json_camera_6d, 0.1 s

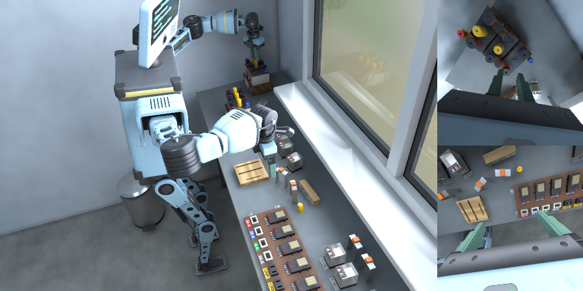R 172 64 1212, 15 74 66, 23 62 -75, 110. L 206 -491 1885, 16 74 65, 67 40 -62, 28. Base. Camera 1113, -15 -74 -65
{"right": {"position": [0.172, 0.064, 1.212], "rotation": [0.962, -0.263, 0.070, 0.225, 0.622, -0.750], "gripper": 0.110}, "left": {"position": [0.206, -0.491, 1.885], "rotation": [0.722, -0.536, 0.437, 0.674, 0.403, -0.619], "gripper": 0.028}, "base": [0.000, 0.000, 0.000]}

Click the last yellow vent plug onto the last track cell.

{"right": {"position": [0.173, 0.064, 1.212], "rotation": [0.962, -0.263, 0.071, 0.225, 0.623, -0.750], "gripper": 0.110}, "left": {"position": [0.203, -0.455, 1.830], "rotation": [0.689, -0.553, 0.469, 0.709, 0.377, -0.596], "gripper": 0.028}, "base": [0.000, 0.000, 0.000]}
